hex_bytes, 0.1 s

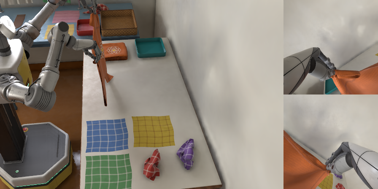R -220 890 1246, 36 93 4, 92 -36 13, 0, tips 18 44 134, 26 55 136, 3 52 134, -11 50 131. L -265 795 1578, 36 93 5, -93 36 -12, 0, tips 18 -46 133, 27 -54 136, 6 -43 130, -11 -51 132. Base. Camera 1288, 1 68 74, 100 -2 0

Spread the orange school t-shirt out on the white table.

8037AD7957CE806801FFF8008008008008008008008008008008008007FD85878F8297FF800FFF800800800800800800800800800800800800800800800
